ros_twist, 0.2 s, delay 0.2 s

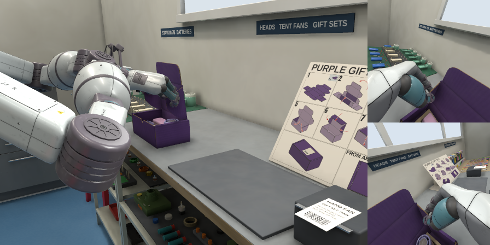R 750 -102 157, 71 30 -64, 42 -91 4, 1, tips 24 46 153, 30 70 157, 6 66 153. L 753 107 159, 70 -32 -64, -45 -89 -4, 0, tips 24 -46 153, 30 -69 156, 6 -64 153. Base. Camera 283 -1086 368, 44 86 -26, 88 -47 -6

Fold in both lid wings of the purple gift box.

right_twist: {linear: {x: -0.058, y: -0.009, z: -0.077}, angular: {x: -0.03, y: -0.73, z: 0.03}}
right_gripper: {position: 0.000}
right_thumb: {thumb_x: 0.000, thumb_y: 0.000, thumb_z: 0.000}
right_index: {index_x: 0.000, index_y: 0.000, index_z: 0.000}
right_middle: {middle_x: 0.000, middle_y: 0.000, middle_z: 0.000}
left_twist: {linear: {x: -0.054, y: 0.015, z: -0.076}, angular: {x: 0.00, y: -0.70, z: -0.04}}
left_gripper: {position: 0.000}
left_thumb: {thumb_x: -0.005, thumb_y: 0.001, thumb_z: -0.002}
left_index: {index_x: 0.000, index_y: 0.000, index_z: 0.000}
left_middle: {middle_x: 0.000, middle_y: 0.000, middle_z: 0.000}
cmd_vel: {linear: {x: 0.000, y: 0.000}, angular: {z: 0.00}}
